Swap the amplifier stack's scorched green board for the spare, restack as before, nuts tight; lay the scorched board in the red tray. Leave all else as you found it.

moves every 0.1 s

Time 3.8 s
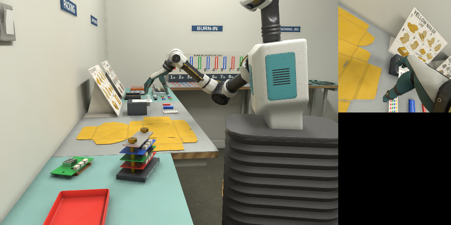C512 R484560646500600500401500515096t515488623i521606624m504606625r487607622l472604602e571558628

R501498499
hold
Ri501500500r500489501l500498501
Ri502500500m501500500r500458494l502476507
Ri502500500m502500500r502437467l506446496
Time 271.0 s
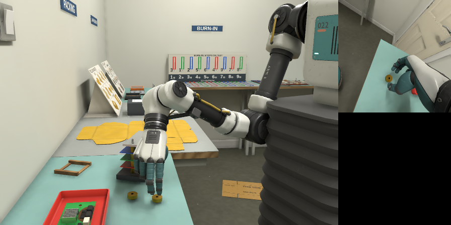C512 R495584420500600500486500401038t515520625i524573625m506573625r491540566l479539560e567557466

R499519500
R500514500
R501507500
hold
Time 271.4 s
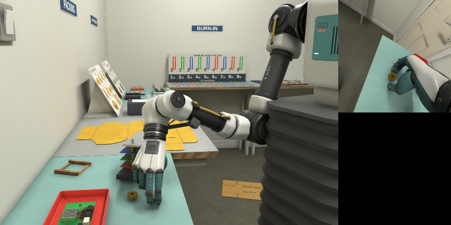C512 R494590420500600500486500401038t515520625i524573625m506573625r491540566l479539560e568558467

hold
Rt500506500i500494500m500494500
Rt500513500i500488500m500488500
Ri500488500m500489500
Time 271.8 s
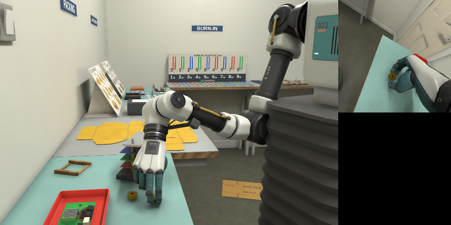C512 R494590420500600500486500401022t515528625i524565626m506565626r491540566l479539560e568558467

Rt500505499i499498499m500498499
Rt501507497i499498498m500499498r499500497l500500498
Rt502511496i499497498m500497497
R501498499i499495499r500500497l501500497
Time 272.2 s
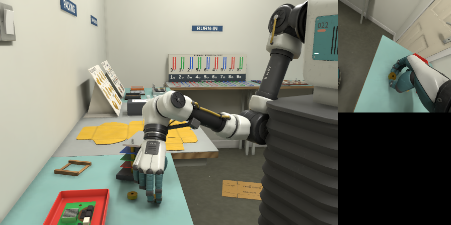C512 R494590420500600500486500401019t515531624i524566625m506564624r490540564l479539558e568558467

R501492499i499494499m500495499r500500497
R501484499t500508498l501500497
R501471500500498500500r500500497
R500460501500495500500l500500498
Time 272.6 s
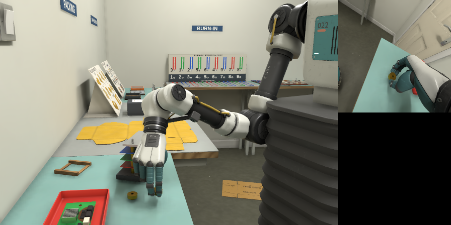C512 R494583420500600500488500401019t515530624i524565625m506564625r490540560l479539555e567558467

R498449505500492500500r500501497l500500498
R495444510500489500500
R490445519500488500500r500501498l500501498
R485452529500487500500
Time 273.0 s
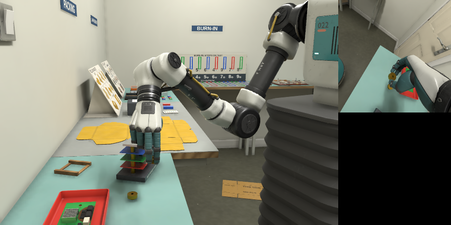C512 R491563425499600500502500400019t515530624i524565625m506564625r490541558l479540552e556553469

R480466540500487500500
R475478548500487499500r499501499l500501499
R473490551500488499500
R473496549500489500500
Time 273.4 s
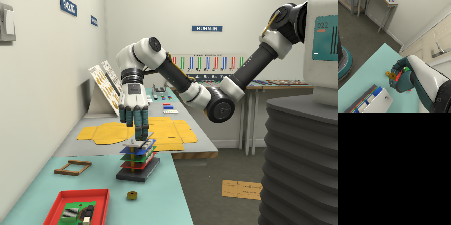C512 R481556444500600500519500402019t515530624i524565625m506564625r490542557l478541551e541545487

R479500541500490500500r500501499
R484501531500492500500
R492501517
hold
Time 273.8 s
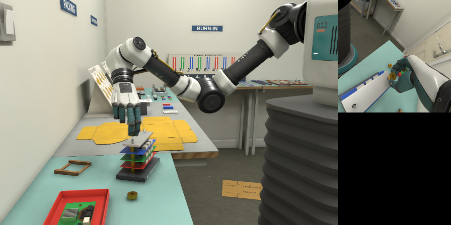C512 R475557454500600500527500404019t515530624i524565625m506564625r490542556l478541551e536538496

hold
hold
hold
R501501500501499499500
R500504500502499498500
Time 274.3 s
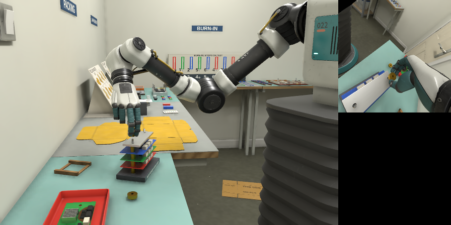C512 R475558454501600501528500404019t515530624i524565625m506564625r490542556l478541551e535538496

R500506500
R501506499
R502506499
R502506500
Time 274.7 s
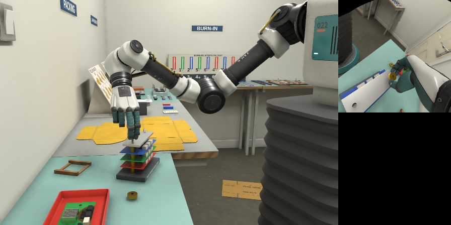C512 R475560454502600502528501404019t515530624i524565625m506563625r490542556l478541551e535539495

hold
R501505500500500499500
hold
hold
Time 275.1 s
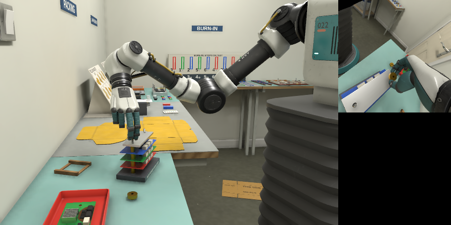C512 R475560455502600501528501404019t515530624i524564625m506563624r490542556l478541551e535539495

R502503499t501510498i500496499m500498500l500501500
R502500499
R502495499
R502493499
hold
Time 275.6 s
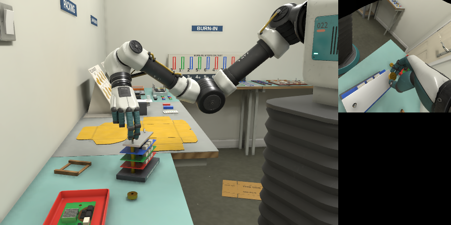C512 R475560454503600501528501404019t515530624i524565625m506564625r490543556l478542551e535538495

R502496500
hold
hold
R501499499501500501500
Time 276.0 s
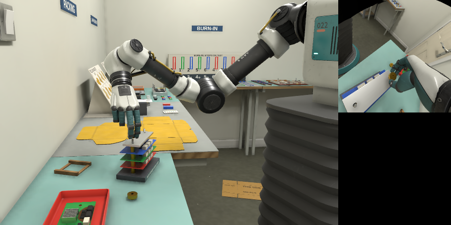C512 R475559455502600501528501404019t515530624i524565625m506564625r490543556l478542551e535538495

R501499498503500501500
R501500498
R501501499
R501502500
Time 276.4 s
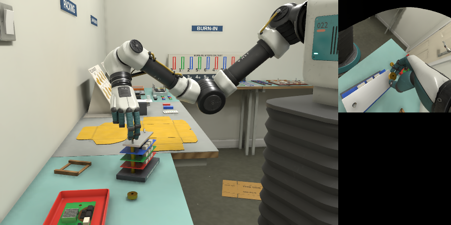C512 R475560454502600504528503404019t515530624i524565625m506564625r490543556l478542551e535539493

R502502500
Rt502508498m500496498r500501500
hold
R501499499
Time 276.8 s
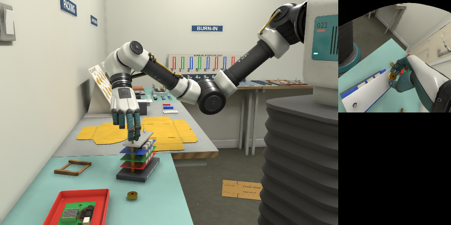C512 R475561454502600504528503404019t515530624i524565625m506564625r490543556l478542551e536539493

hold
hold
R501499500
R501500500
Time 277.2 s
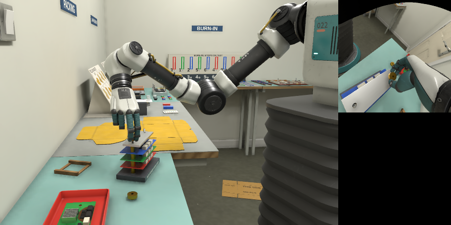C512 R475561454502600504528503404019t516530624i524565625m506564625r490543556l478542551e536539493

R502501500
R502501499
hold
hold
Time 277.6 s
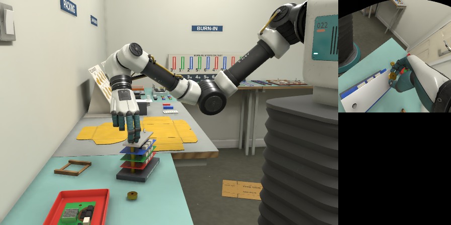C512 R475562454502600504528503404019t515530624i524565625m506564625r490543556l478542551e536539493

hold
R502498500
hold
R502498500499511501500t500511497i498493498
R502498501497532502500m500495498
R502498501497549503500t501512497i498492498m500494498
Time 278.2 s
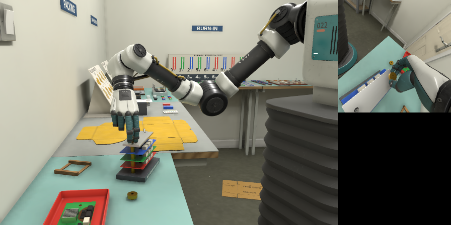C512 R475562454501600503512503401019t514531624i524565625m506564625r490543556l478542551e539542497

R502498500498557502500
R501498499499557501500i499491498
R501498498499558501500t503511497m500493497
R501498498500557501500
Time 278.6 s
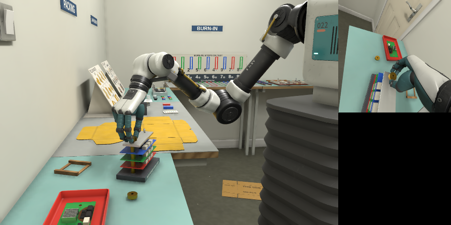C512 R475562454500600500441500419018t514531624i524565625m506564625r490543556l478542551e552551501

R501498498500556501500
R501498499500556500500
R501498499501556500500
R500498499501556500500
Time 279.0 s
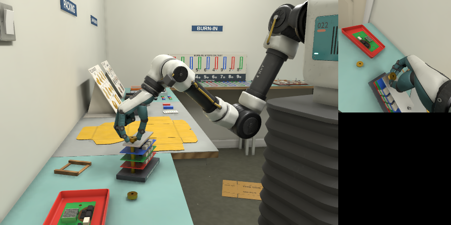C512 R475562454500600499402500480018t514530624i525564625m507563625r490543556l478542551e562557479

R500498498501556500500
R500498498501557500500
R500497498501557500500t504514496m499495498
R500497498501557499500
